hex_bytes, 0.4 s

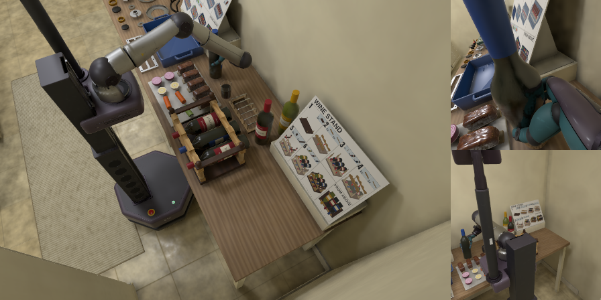R -77 1130 1186, -75 65 12, 15 0 99, 61, tips 13 10 124, 20 85 126, 3 88 125, -13 87 122, -28 102 103. Base. Camera 1255, -2 87 49, 100 2 0

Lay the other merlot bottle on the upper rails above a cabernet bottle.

ABE6C751484E6A772B840800800800800800800800800800800800800800800800800800800
